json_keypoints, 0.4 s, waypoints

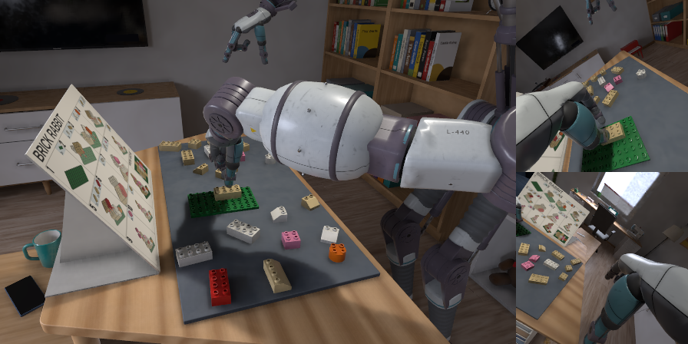R 498 -535 256, 9 -4 -99, 100 1 9, 85, tips 21 -14 152, 22 129 153, 8 54 93. L 696 -56 74, -1 -10 -100, -7 99 -9, 3, tips 21 -41 153, 24 -75 155, 8 -54 93. Camera 864 662 471, -29 -84 -47, -95 32 1
{"right": {"points": [487.3, -529.4, 375.1, 445.9, -535.3, 251.0, 550.7, -533.8, 260.6], "thumb": [21.4, -13.9, 151.8], "index": [21.5, 129.3, 152.6], "middle": [8.4, 54.4, 93.0]}, "left": {"points": [696.4, -44.7, 193.6, 694.8, -44.6, 73.1, 696.5, -67.7, 75.3], "thumb": [21.4, -41.0, 153.3], "index": [23.8, -75.3, 155.0], "middle": [8.1, -54.0, 93.1]}}

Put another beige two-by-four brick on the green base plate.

{"right": {"points": [618.0, -514.6, 362.6, 607.0, -532.1, 233.2, 706.1, -538.6, 268.6], "thumb": [21.2, -13.5, 151.9], "index": [21.5, 129.4, 152.5], "middle": [8.8, 54.4, 93.3]}, "left": {"points": [696.2, -45.2, 193.9, 694.6, -44.8, 73.3, 696.3, -68.4, 75.6], "thumb": [21.5, -40.7, 153.6], "index": [23.5, -75.9, 155.1], "middle": [8.0, -53.9, 93.2]}}
